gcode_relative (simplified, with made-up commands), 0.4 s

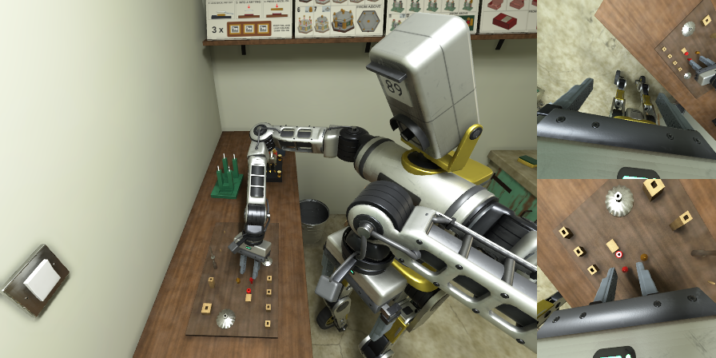R 448 -181 70, 27 20 -94, 60 -80 0, 34. L 379 140 379, 0 0 -100, 0 -100 0, 110. Base. Camera 596 275 809, -36 -71 -61, -88 47 -3

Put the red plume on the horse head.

T1 G91 G1 X-4.7 Y6.7 Z-2.6
